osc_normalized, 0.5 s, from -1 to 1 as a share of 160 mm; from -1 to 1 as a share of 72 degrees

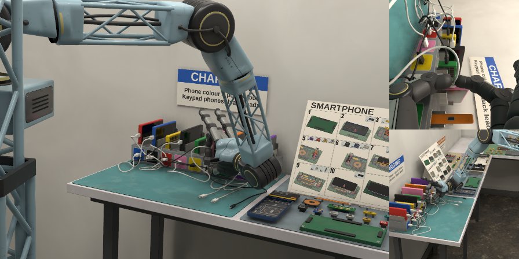R 743 -406 102, 78 63 3, -1 -3 100, 3, tips 0 -16 157, 30 110 168, 0 10 158, -30 109 169. Camera -938 -542 495, 97 10 -20, 12 -99 5

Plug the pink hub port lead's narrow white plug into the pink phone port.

[0.059, -0.015, -0.004, 0.000, 0.000, 0.000, 1.00, 0.000, 0.014, -0.004, 0.000, -0.068, 0.038, 0.000, -0.017, -0.005, 0.000, -0.016, 0.008]
